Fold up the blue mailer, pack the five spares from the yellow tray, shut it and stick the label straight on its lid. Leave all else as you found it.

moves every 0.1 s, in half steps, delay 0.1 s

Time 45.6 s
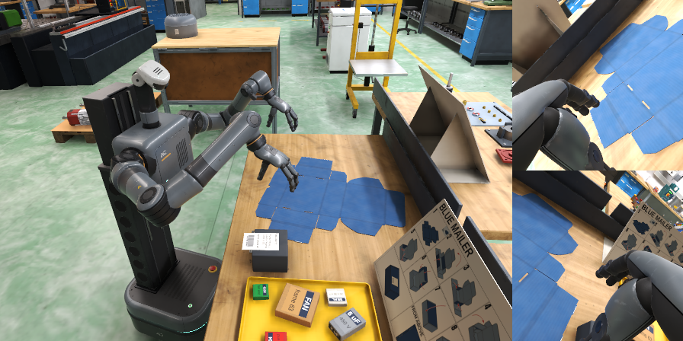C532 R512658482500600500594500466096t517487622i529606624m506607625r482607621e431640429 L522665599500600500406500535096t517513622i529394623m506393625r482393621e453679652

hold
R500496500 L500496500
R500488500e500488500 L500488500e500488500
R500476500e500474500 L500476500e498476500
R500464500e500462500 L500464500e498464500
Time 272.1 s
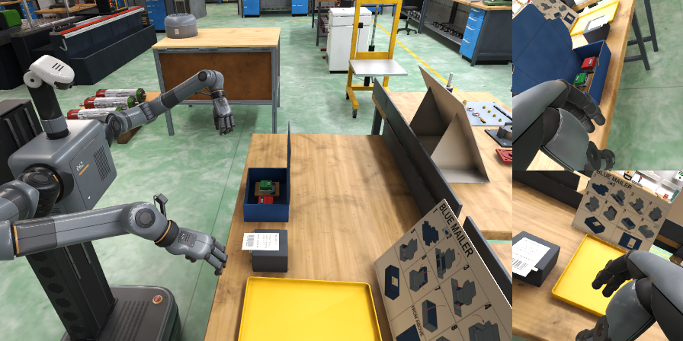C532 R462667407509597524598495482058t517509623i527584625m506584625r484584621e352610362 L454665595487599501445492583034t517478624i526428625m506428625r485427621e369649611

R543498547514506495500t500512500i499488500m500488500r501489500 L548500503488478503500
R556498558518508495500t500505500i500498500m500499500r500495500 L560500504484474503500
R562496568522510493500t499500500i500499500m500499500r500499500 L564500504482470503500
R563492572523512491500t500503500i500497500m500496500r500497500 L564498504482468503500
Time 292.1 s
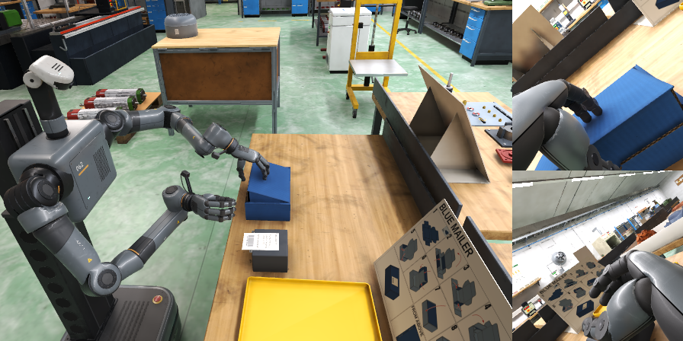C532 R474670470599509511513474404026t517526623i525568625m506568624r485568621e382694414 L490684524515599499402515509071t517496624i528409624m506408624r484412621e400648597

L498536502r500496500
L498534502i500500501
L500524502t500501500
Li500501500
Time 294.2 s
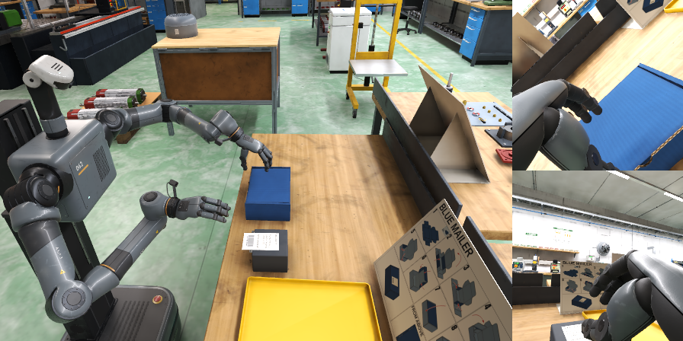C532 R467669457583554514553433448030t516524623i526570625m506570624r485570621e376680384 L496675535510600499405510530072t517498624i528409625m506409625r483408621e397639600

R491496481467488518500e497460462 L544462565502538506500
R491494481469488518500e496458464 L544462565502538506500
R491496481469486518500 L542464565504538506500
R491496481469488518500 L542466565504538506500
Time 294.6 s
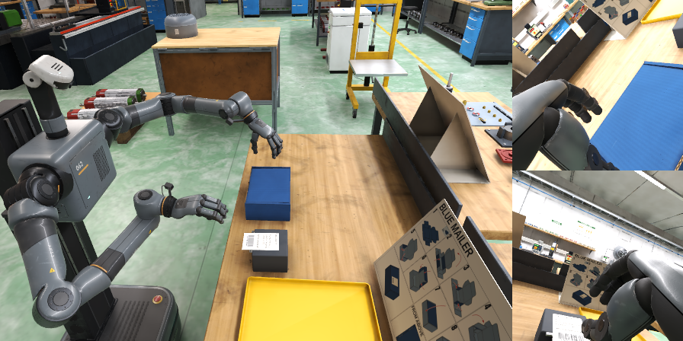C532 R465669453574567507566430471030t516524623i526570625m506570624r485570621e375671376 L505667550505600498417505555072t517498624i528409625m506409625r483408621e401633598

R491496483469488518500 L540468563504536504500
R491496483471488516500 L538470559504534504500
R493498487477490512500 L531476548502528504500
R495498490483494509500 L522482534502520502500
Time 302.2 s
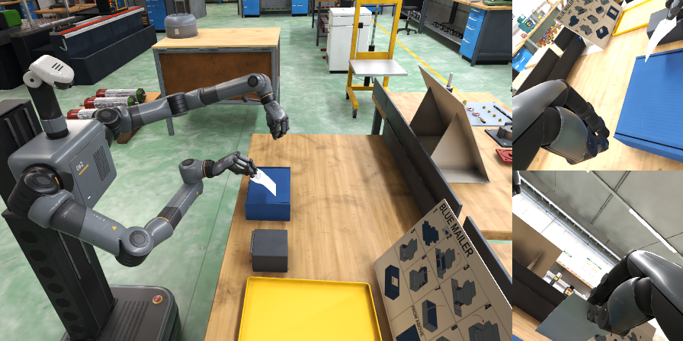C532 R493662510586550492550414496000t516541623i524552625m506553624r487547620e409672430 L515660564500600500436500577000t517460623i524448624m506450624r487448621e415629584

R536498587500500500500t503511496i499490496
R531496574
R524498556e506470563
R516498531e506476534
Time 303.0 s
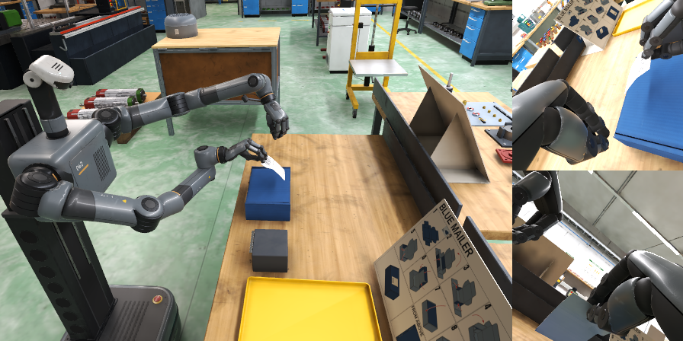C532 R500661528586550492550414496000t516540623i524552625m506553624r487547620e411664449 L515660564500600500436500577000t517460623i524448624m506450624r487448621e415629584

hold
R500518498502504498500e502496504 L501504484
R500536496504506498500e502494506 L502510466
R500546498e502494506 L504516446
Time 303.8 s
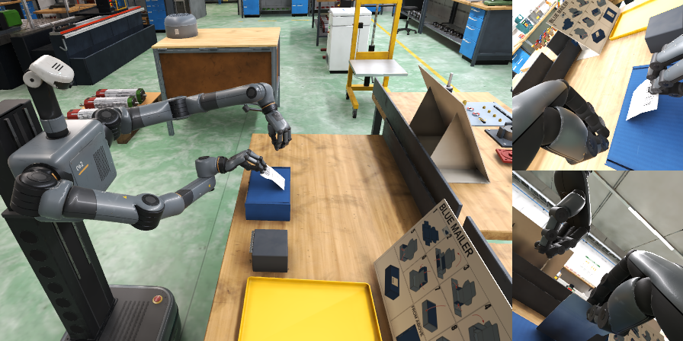C532 R498674528586550491549413492000t516540623i524552625m506553624r487547620e412662450 L516666544500600500436500577000t517460623i524448624m506450624r487448621e417633581

R476532502e504494500 L506526410
R480530503e504492500 L503530422
R484528501e506492506 L500536440
R486528501e504492504 L498538466
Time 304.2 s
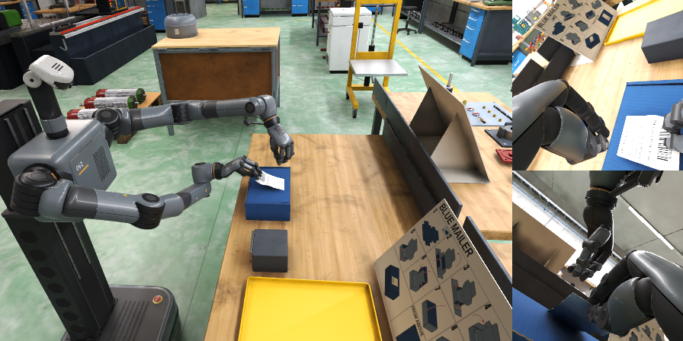C532 R494681528586550491549413492000t516540623i524552625m506553624r487547620e413661450 L516672528500600500436500577000t517460623i524448624m506450624r487448621e420636576

R488526501e504492506 L497532490
R492516501e502496506 L496520500
hold
hold
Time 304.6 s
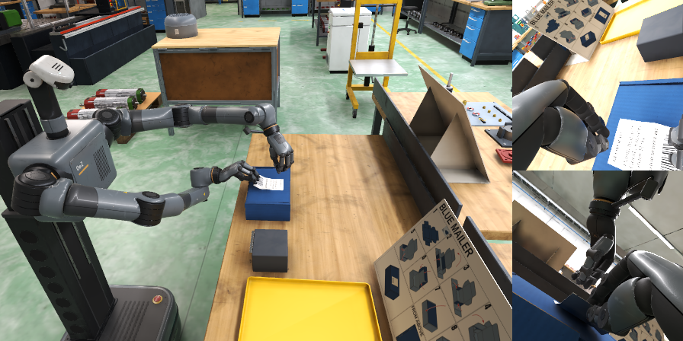C532 R493685528586550490549413492000t516540623i524552625m506553624r487547620e413660451 L516677526500600500436500577000t517460623i524448624m506450624r487448621e419638577

hold
hold
hold
R498500502 L498500502
hold
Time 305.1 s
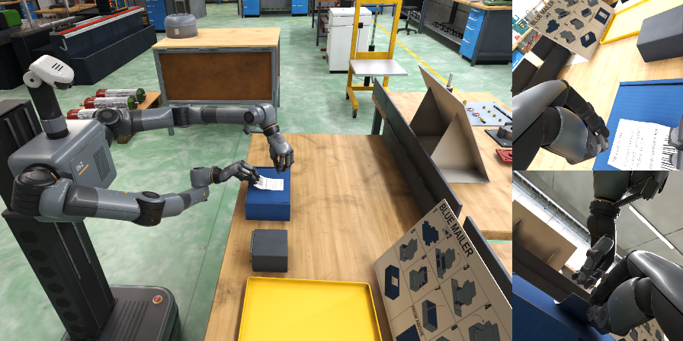C532 R493685528586550490550413492000t516540623i524552625m506553624r487547620e413660451 L516677526500600500436500577000t517460623i524448624m506450624r487448621e419638577

hold
L500498500
hold
L500502500
L496516496
L493532491
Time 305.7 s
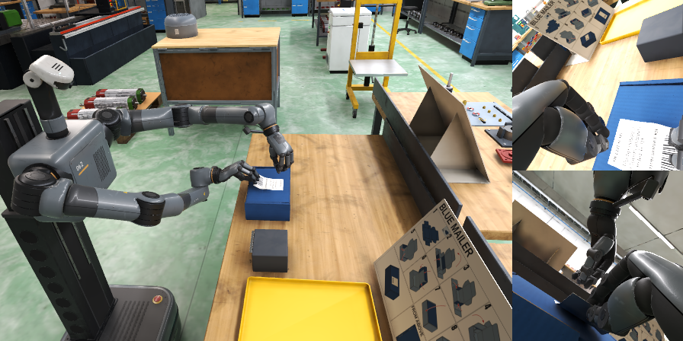C532 R493685528586550491550414492000t516540623i524552625m506553624r487547620e413660451 L516677526500600500436500577000t517460623i524448624m506450624r487448621e419639577

L489540489502500500500
L491540489
L494532494
L498528498
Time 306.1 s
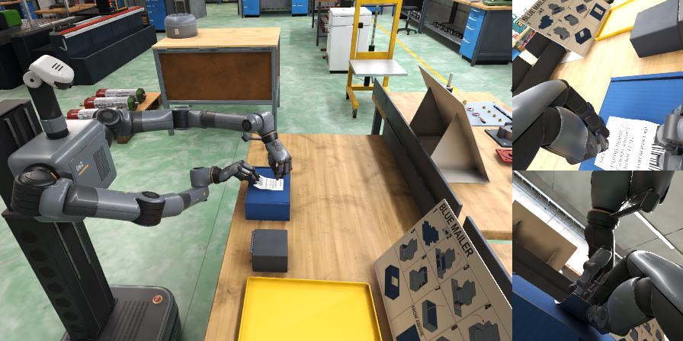C532 R492685528586550491550414492000t516540623i524552625m506553624r487547620e413660451 L514685524500600500436500577000t517460623i524448624m506450624r487448621e418643578

L500524500
L500522502
L498514502
L498512502500500500500t502486494i499509496m500504498
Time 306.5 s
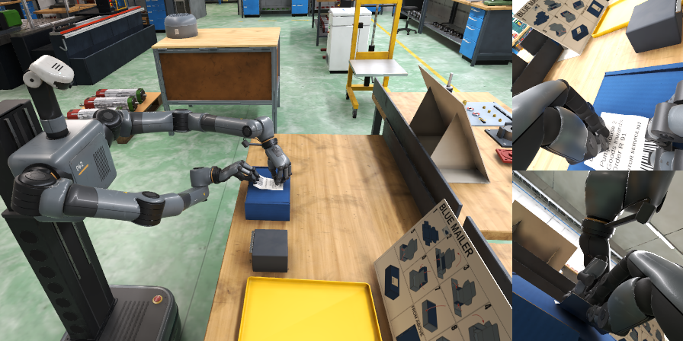C532 R492685528586550491550413492000t517540623i524552625m506553624r487547620e413660451 L514689524500600500436500577000t517459623i524448625m506450624r487448621e418644577

Lt504474487i499517492m500507496
Rt501511496m500496498 Lt505468483i498520490m500509495
Rt501508497i499492497m500497499
Rt500503499i500497499m500499500 L500512502t506471484
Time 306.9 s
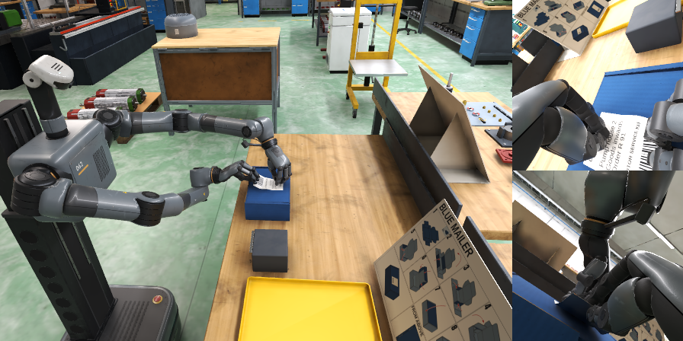C532 R492685528586550491550413492000t516540623i524552625m506553624r487547620e413660451 L514689524501600500436501577000t515456622i524450624m506450624r487448621e417644577

R498498500t500499500i500501500m500501500r500501500e506490502 L500514502
Rt500499500i500502500m500502500r500502500 L500516504
R498500500t500499500i500502500m500502500r500503500 L498518504
R496500502t500498500i500503500m500503500r500503500
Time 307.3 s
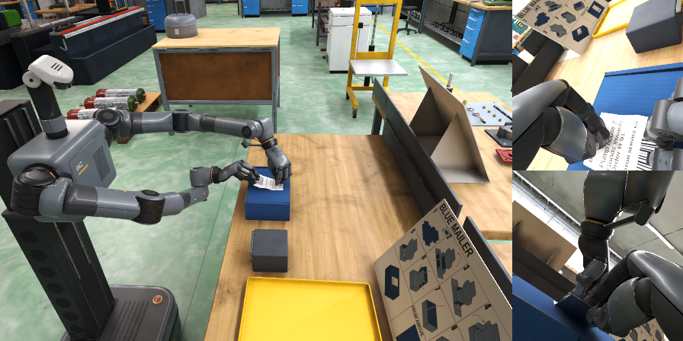C532 R492685528586550491549413492000t516538623i524553625m506554624r487548620e413659451 L514689524501600499436501577000t515455622i524450624m506450624r487448621e417645577

Rt500494500i501507500m500506500r499508500 Lt505475486i499517492m500508496
Rt500487500i501513500m500511500r499514501 Lt504482491i499512495m500505498
R494498502t501485499i501512500m500511500r499511501 Lt503490495i499507497m500502499
R480494501t501487499r499511501 Lt501497498i500502499m500499500
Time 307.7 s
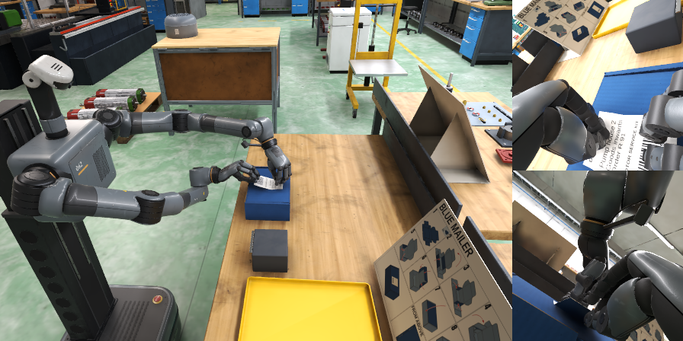C532 R492685528586550490549413492018t517528624i525563625m506563624r486559620e414659451 L514689524501600499436501577000t515457622i524451624m506451624r487448621e417645578

R464492500t500491499r499507500 Lt500503500i500498501m500497501
R454488495 Lt502489495i500504498m500501499
R451486487t499497499 Lt504476488i499512494m500505497
R454484465t498501500e511496451 Lt506469484i499516492m500508496
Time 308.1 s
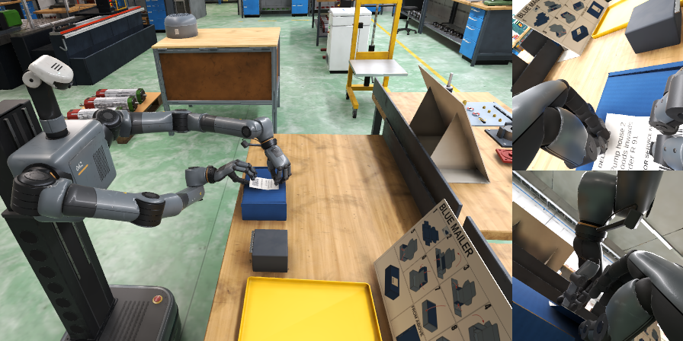C532 R485683527586550491549413492033t518518623i525568625m506568624r486568621e415659446 L514689524500600499436501577000t515459621i524452623m506450624r487448621e417645577

R472486438t499506501e515492433 Li499516492
R479488418500502500500t500507501e512490417 Lm500509496
R480488408e506488408
R480486404t500503500e500486404 Lt507472485m500509495
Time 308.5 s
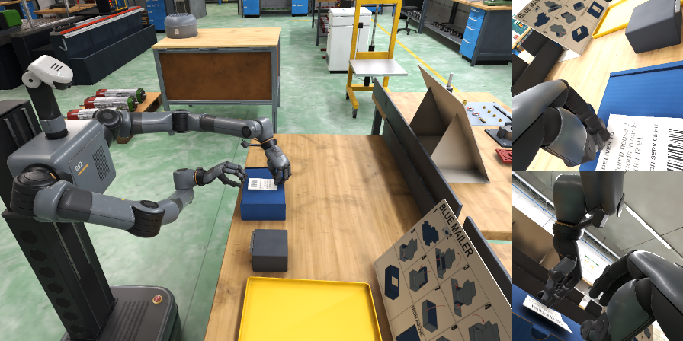C532 R478679513586550491549413492028t517523624i525568625m506568624r486568621e417657429 L514689524501600499436501577000t514456621i524452623m506450624r487448621e417645578

R480486404e494484403 Lt507472486i499516491
R482486409e488484411
R484486417e483484419 Lt506475487i499514493m500508496
R488490435e484486437 Lt505482491i499510495m500505497
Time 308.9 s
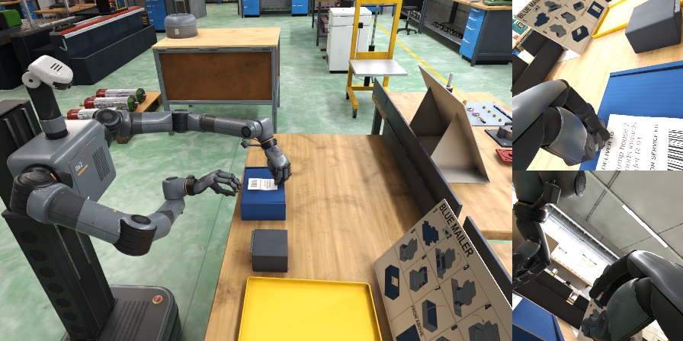C532 R473676494586550491549413492026t517525624i525568625m506568624r486568621e415653410 L514689524501600499436501577000t514456621i524452623m506450624r487448621e417645578

R493494455e489488457 Lt503490495i500505498m500503499
R497498478 Lt502498498i500501500m500501500
Lt501504500i500497501m500498501
Li500496501
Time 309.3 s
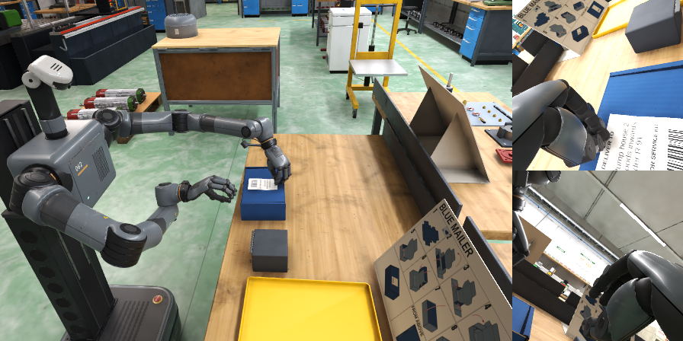C532 R471674485586550491549413492026t517525624i525568625m506568624r486568621e413652404 L514689524501600500436501577000t514459621i524452623m506449624r487448621e417645578

hold
Li500496502
R504502500 Lt502488496i500503499m500502500
R506504500 Lt505475489i499511495m500506497
R508506499 Lt506469485i499515492m500509496
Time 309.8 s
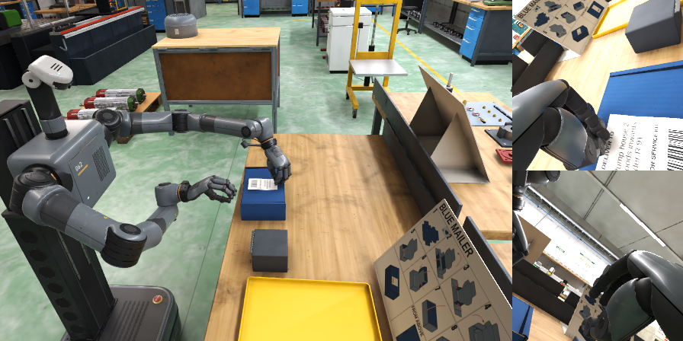C532 R471674485586550490549413492026t517525624i525568625m506568624r486568621e413652404 L514689524501600499436501577000t514459621i524452623m506450624r487448621e417645577

R508504501
Li499515492m500509496
Lt507473486
Lm500509495
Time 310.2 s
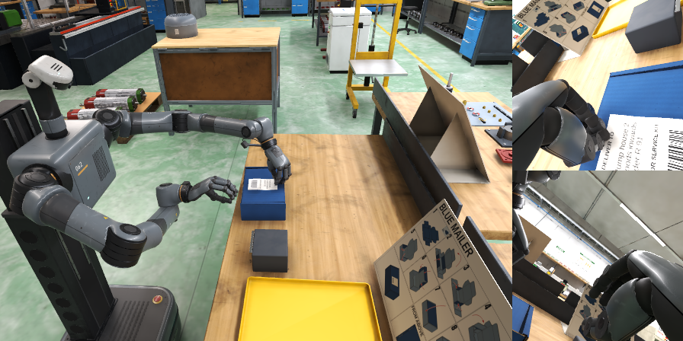C532 R472675485586550490549413492026t517525624i525568625m506568624r486568621e413652404 L514689524501600500436501577000t514455620i524452623m506449624r487448621e417645578

Lt507476488i499514493m500508496
Lt506484492i499509496m500505498
L502516504t505491495i500505498m500503499
L502504502t504499498i500500501m500500501
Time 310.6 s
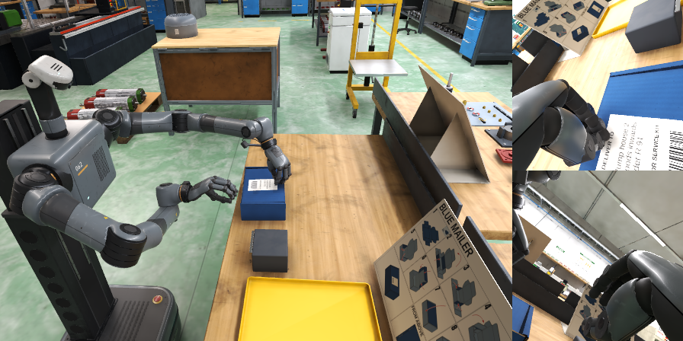C532 R472674485586550490549413492026t517525624i525568625m506568624r486568621e413652404 L514689524501600500436501577000t514456621i524452623m506449624r487448621e417645578

L500490504t503504500i500496501m500498501
R502502500 L484480505500498500500e490484523
L464476506500494500500t501502501
L445482506500494500500m500501500
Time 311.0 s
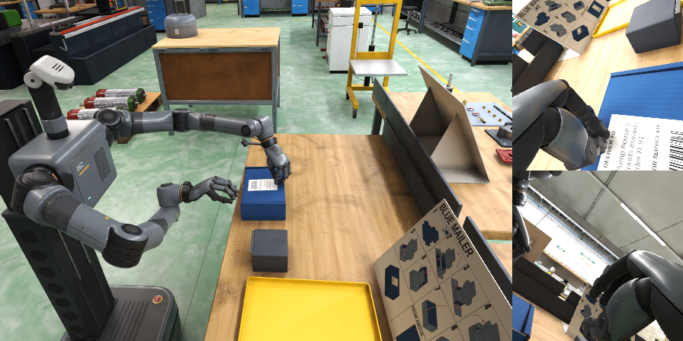C532 R473675485586550490550414492026t517525624i525568625m506568624r486568621e413652404 L512687524500600500435500576000t515461621i524451624m506447625r487448621e415642582

L441490506500496500500
L450502505
L464512504
L480518501
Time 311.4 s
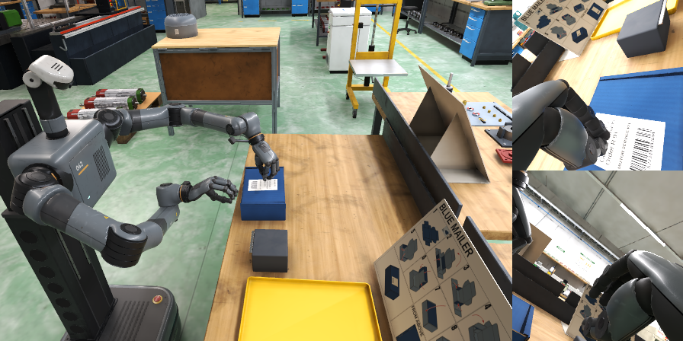C532 R472675486586550490549413492026t517525624i525568625m506568624r486568621e413652404 L500686526500600500433500574000t515461621i524451624m506448625r487448621e408642591

L492522499m500501500
L498526500
L500526500
L500520502m500500499
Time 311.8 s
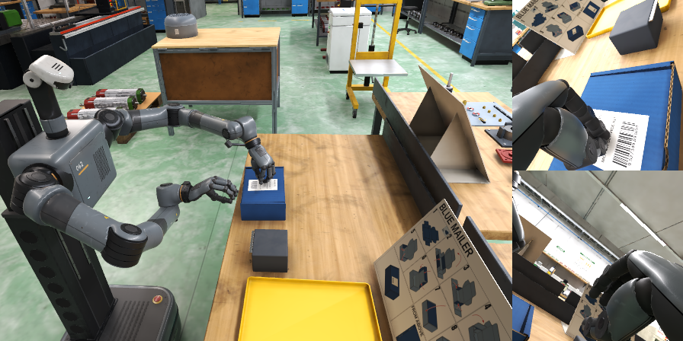C532 R472675485586550490549413492026t517525624i525568625m506568624r486568621e413652404 L498690525501600500433501575000t515461621i524451624m506450624r487448621e407644591

L498516504
L498500502t503488496i500503498m500502499
L496484502t505476489i499511494m500507497
L480474501t506469484i499516491m500509496
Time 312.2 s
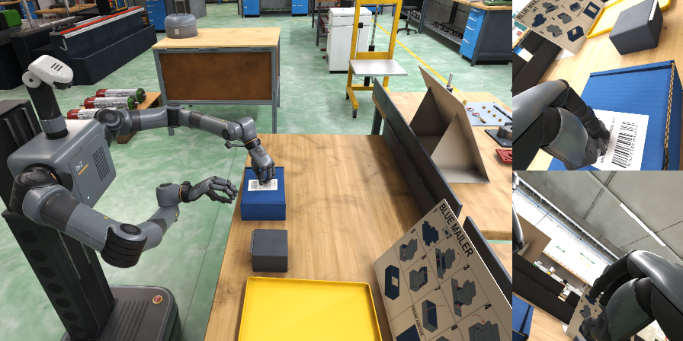C532 R472675485586550490549413492026t517525624i525568625m506568624r486568621e413652404 L498690526500600500433500575000t515460621i524452624m506450624r487448621e407644592

L460476501i499515491m500509495
L452490503t507471486
L460502503
L478514503
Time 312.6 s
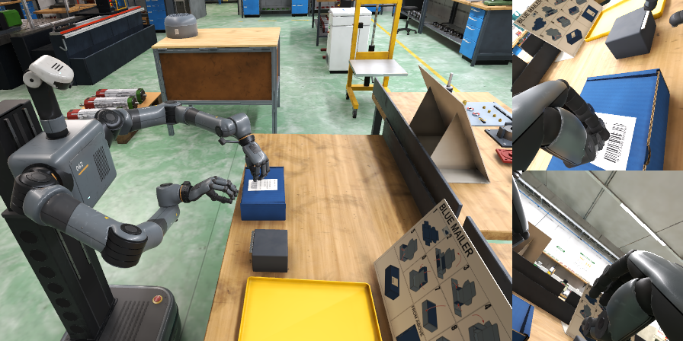C532 R472675485586550490549413492026t517525624i525568625m506568624r486568621e413652404 L490686526500600500433500574000t514454620i524451624m506449624r487448621e401642597

L492524499
L498528498t506477488i499516492m500510495
L498528500t505484492i499512495m500508497
L498520502t503491495i499507497m500504498
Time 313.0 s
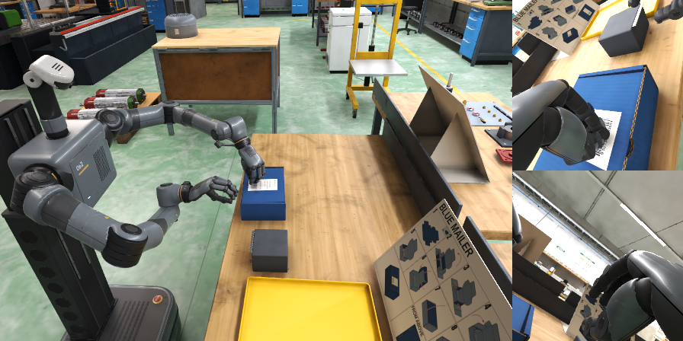C532 R472675485586550490549413492026t517525624i525568625m506568624r486568621e413652404 L488690526501600500433501574000t514454620i524450624m506449624r487448621e400643598

Lt502499499i500502500m500502500
Lt501505501i500498501m500500501
L500520502t501504501m500499501
L500518502t501503500
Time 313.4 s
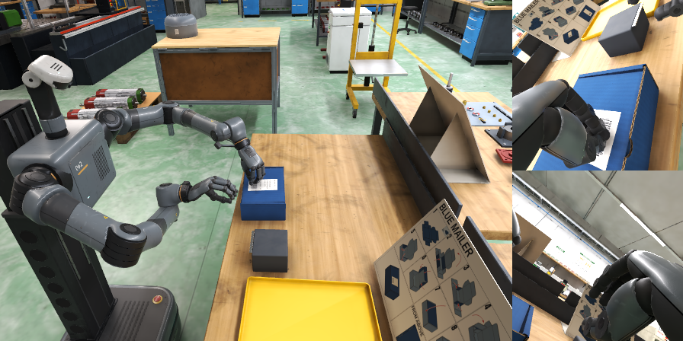C532 R472675485586550490549413492026t517525624i525568625m506568624r486568621e413652404 L488690526501600499433501575000t514459621i524451624m506449624r487448621e400643597

L498500502t500507501i501490502m500492502r499494501
L496478504t500519501i502477503m500485502r498482501e498480506
L495450516t500526501i503470501m500474502r498477501
L498432534t501522501i502479500m500477500r498479499
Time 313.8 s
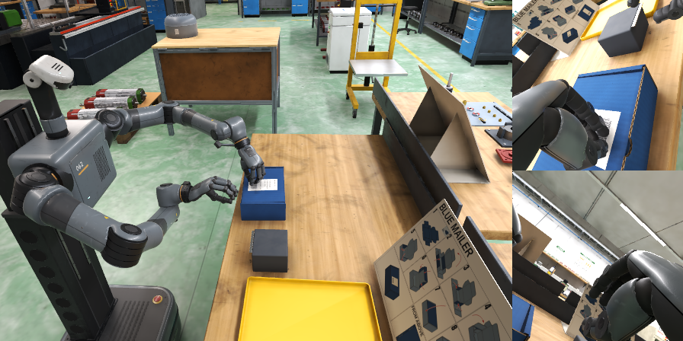C532 R473675486586550490550413492026t517525624i525568625m506568624r486568621e413652404 L488687527500600500433500575017t515471622i525436627m506439626r486437622e400640599

L502438562i501487499m500485499
L508450591t501504501i500495499r499494499
L513460603i500498499
L513460603i500500499
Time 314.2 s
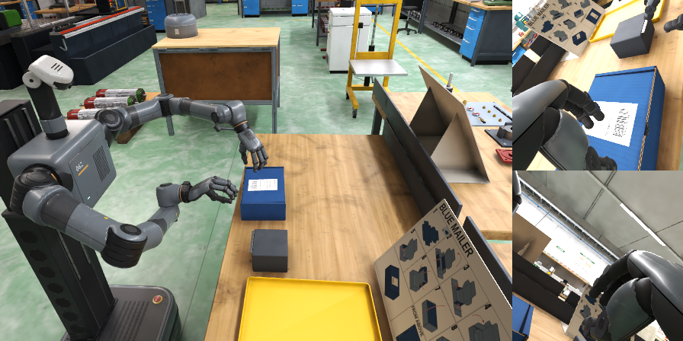C532 R472675485586550490549413492026t517525624i525568625m506568624r486568621e413652404 L489675542500600500433500574052t516488623i527419626m506419625r484420621e395634603

L511458601t501499500
L511458601i500501500
L511462599t501499500i500501500m500501499
Re500500500 L512464591e498482500
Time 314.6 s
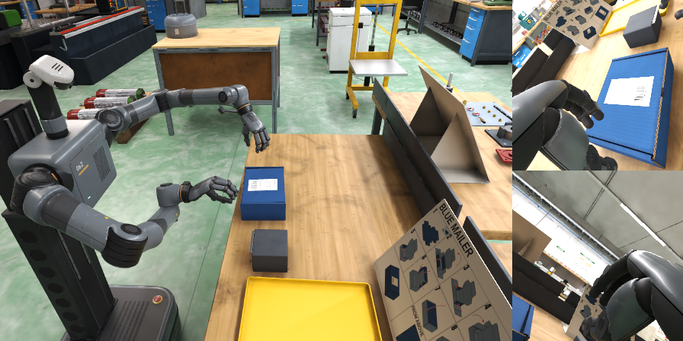C532 R472675485586550490549413492026t517525624i525568625m506568624r486568621e413652404 L492666564500600500433500574051t516487623i527419625m506419625r484420621e392631604

L509470573
L505478552
L502490528
hold
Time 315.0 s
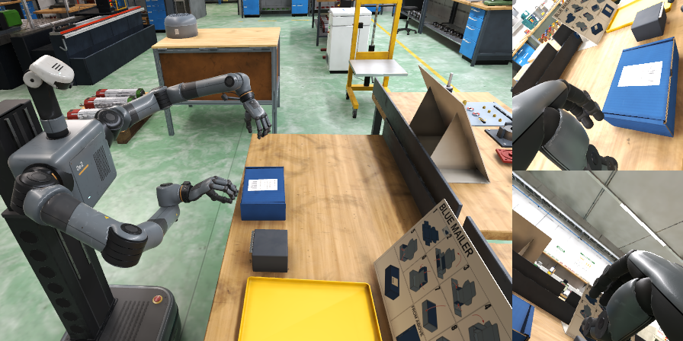C532 R472675485586550490549413492026t517525624i525568625m506568624r486568621e413652404 L494661578500600500433500574050t517487623i527420625m506420624r484420621e393628604

hold
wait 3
L500500498
hold
hold
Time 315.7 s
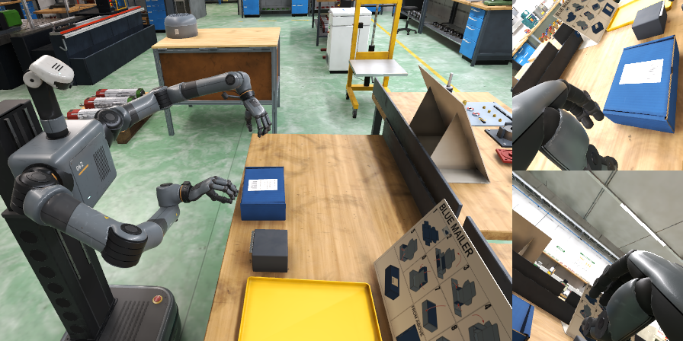C532 R472675485586550490549413492026t517525624i525568625m506568624r486568621e413652404 L494661578500600500433500574050t517487623i527420625m506420624r484420621e393629604

hold
hold
hold
hold
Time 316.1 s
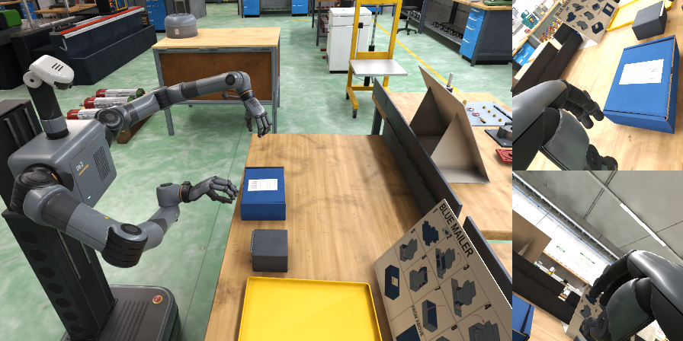C532 R472675485586550490549413492026t517525624i525568625m506568624r486568621e413652404 L494661578500600500433500574050t517487623i527420625m506420624r484420621e393629604

hold
hold
hold
hold
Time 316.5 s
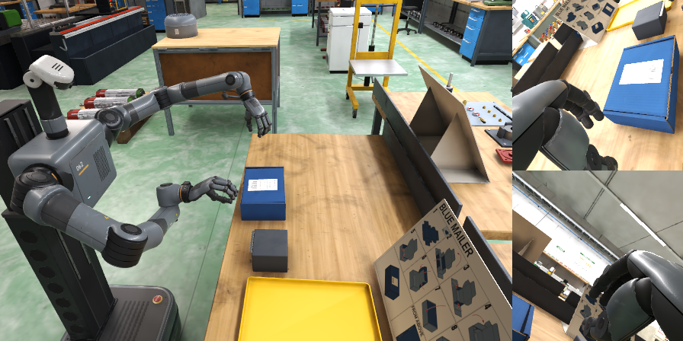C532 R472675485586550490549413492026t517525624i525568625m506568624r486568621e413652404 L494661578500600500433500574050t517487623i527420625m506420624r484420621e393629604

done
